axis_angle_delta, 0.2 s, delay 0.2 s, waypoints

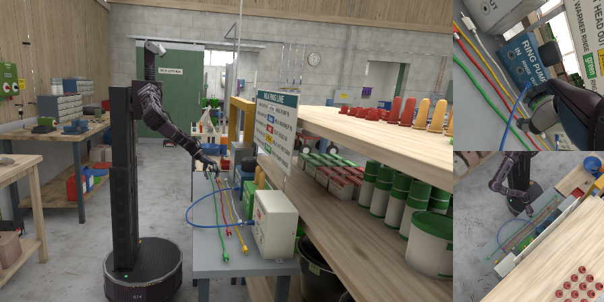R 404 -351 957, 9 -37 -92, 100 0 10, 28, tips 13 19 104, 20 60 105, 6 59 105, -8 33 56, -18 33 50. Base. Camera 297 -1661 1431, 13 96 -24, 99 -12 6

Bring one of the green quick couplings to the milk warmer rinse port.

position: 0.0 -0.1 0.0; rotation: 1.00 0.08 -0.05 0.1; gripper: 2.9; thumb: 0.0 0.0 0.0; index: 0.0 0.0 0.0; middle: -0.1 0.0 0.0; ring: 0.0 0.0 0.0; little: 0.0 0.0 -0.1
base: 0.0 -2.6 0.0
